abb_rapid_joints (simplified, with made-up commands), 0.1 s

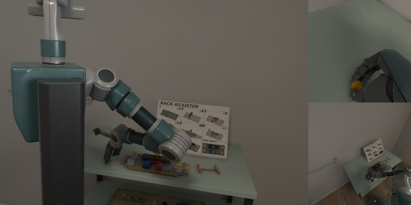R joints -43 41 8 130 13 -48 57, 325 -279 877, 11 23 -97, 92 -40 2, 12, tips 15 34 125, 23 61 125, 6 61 125, -10 40 63, -21 39 57. Torso joints 813. Base. Camera -828 109 1478, 85 -47 -23, -47 -88 7
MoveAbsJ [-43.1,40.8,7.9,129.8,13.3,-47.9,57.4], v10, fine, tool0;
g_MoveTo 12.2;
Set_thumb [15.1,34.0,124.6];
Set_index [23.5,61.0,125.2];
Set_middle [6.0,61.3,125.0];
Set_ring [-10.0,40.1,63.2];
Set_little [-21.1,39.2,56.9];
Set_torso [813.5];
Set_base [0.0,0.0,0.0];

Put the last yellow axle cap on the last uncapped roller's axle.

MoveAbsJ [-43.3,40.8,8.0,130.0,13.5,-48.2,57.5], v20, fine, tool0;
g_MoveTo 0.0;
Set_thumb [15.3,41.9,122.5];
Set_index [22.8,56.5,124.8];
Set_middle [5.7,57.9,123.9];
Set_ring [-10.0,40.1,60.2];
Set_little [-21.1,40.2,54.9];
Set_base [0.0,0.1,0.0];
